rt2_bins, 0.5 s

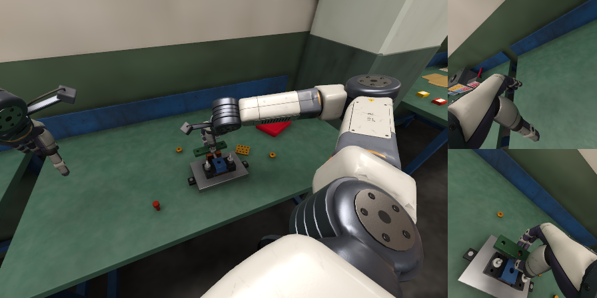R 481 -377 135, 2 0 -100, 92 -40 2, 24, tips 15 28 124, 24 67 125, 6 67 125, -10 42 56, -22 42 51. L 624 -3 253, 0 0 -100, -100 0 0, 96, tips 15 12 123, 21 -106 124, 4 -106 125, -13 -107 122, -28 -104 102. Base. Head -46 43. Camera 107 -61 581, 51 -53 -68, -72 -69 0

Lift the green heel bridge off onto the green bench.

0 197 162 85 128 128 128 229 128 128 128 128 128 128 128 128 128 128 128 128 128 128 128 128 128 128 128 128 128 0 128 128 128 128 128 128 128 128 128 128 128 128 128 128 128 128 128 128 128 128
